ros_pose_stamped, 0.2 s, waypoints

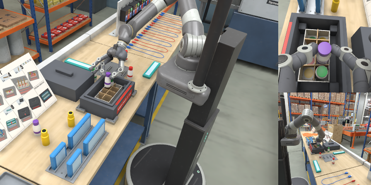R 422 214 167, -15 76 -64, 97 22 3, 20, tips 0 -24 175, 30 95 176, 0 19 177, -30 95 176. Base. Camera -308 1117 965, 39 -69 -61, -81 -57 12
pose: {position: {x: 0.4220, y: 0.2139, z: 0.1670}, orientation: {x: -0.558, y: -0.712, z: -0.277, w: 0.324}}
gripper: {position: 0.0199}
thumb: {thumb_x: 0.0000, thumb_y: -0.0237, thumb_z: 0.1752}
index: {index_x: 0.0303, index_y: 0.0947, index_z: 0.1761}
middle: {middle_x: 0.0000, middle_y: 0.0195, middle_z: 0.1769}
ring: {ring_x: -0.0303, ring_y: 0.0949, ring_z: 0.1761}
base: {forward: 0.0000, left: 0.0000, turn_left: 0.000}

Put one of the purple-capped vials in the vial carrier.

pose: {position: {x: 0.4230, y: 0.2107, z: 0.1662}, orientation: {x: -0.549, y: -0.702, z: -0.296, w: 0.344}}
gripper: {position: 0.0048}
thumb: {thumb_x: 0.0000, thumb_y: -0.0163, thumb_z: 0.1723}
middle: {middle_x: 0.0000, middle_y: 0.0078, middle_z: 0.1724}
ring: {ring_x: -0.0303, ring_y: 0.0950, ring_z: 0.1760}
